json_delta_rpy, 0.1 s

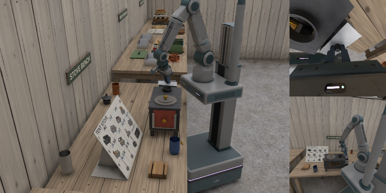R 332 -4 900, -34 -21 -92, 28 -95 11, 17. Base. Camera 1087 1587 1625, -31 -85 -43, -94 35 -2

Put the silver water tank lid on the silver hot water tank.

{"arm": {"position": {"x": 0.1, "y": -0.2, "z": -2.1}, "rotation": {"roll": 0.0, "pitch": 0.2, "yaw": 0.0}, "grip": 0.00}}
